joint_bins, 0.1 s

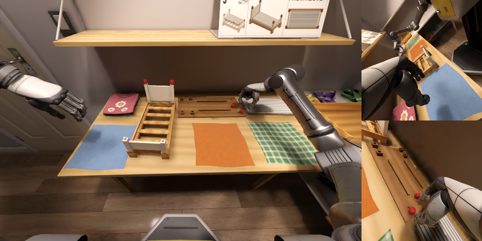R joints 38 52 -13 101 65 -82 1, 688 -367 854, -1 0 -100, 86 51 -1, 28, tips 14 20 134, 17 81 135, 7 48 80, -11 44 72. L joints 7 98 14 120 134 -76 -57, 446 394 982, 14 0 -99, -1 100 0, 49, tips 13 -18 134, 25 -84 135, 6 -83 135, -11 -84 131. Torso joints 575. Base. Head 0 45. Camera 135 1 1276, 70 0 -71, 0 -100 0

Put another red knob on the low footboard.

127 127 127 127 126 130 127 58 128 131 128 128 125 128 128 128 127 128 128 128 128 128 128 128 128 128 128 120 128 128 128 128 128 128 128 128 128 128 128 128 128 128 128 128 128 128
